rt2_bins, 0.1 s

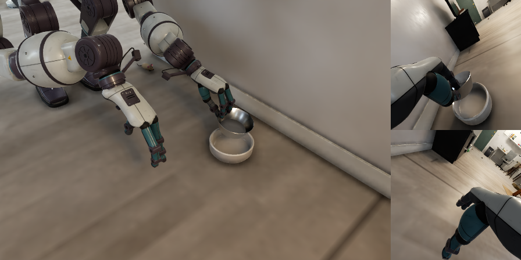R 789 -106 258, 0 0 -100, 100 0 0, 119, tips 21 -14 152, 30 130 154, 6 130 155. L 732 247 153, 33 11 -94, -89 -29 -35, 0, tips 21 -48 152, 30 -66 154, 5 -67 154. Camera 1333 -416 827, -56 51 -65, 66 75 2

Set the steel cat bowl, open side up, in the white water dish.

0 128 128 128 128 128 128 0 128 128 128 128 128 128 128 128 128 127 127 124 128 128 128 255 128 128 128 128 128 128 128 128 128
